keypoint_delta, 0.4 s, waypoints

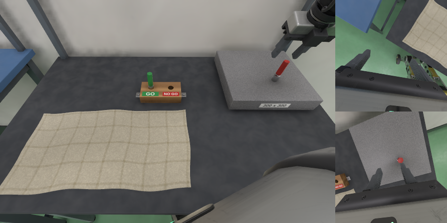R 358 275 439, 3 95 31, 100 0 -9, 51. L -489 225 16, -5 98 17, 95 0 31, 110. Base. Head -24 52. Camera 452, 0 79 62, 100 0 0

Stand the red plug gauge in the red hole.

R529497499504501503503500498 L500500500 B500500500 E500499
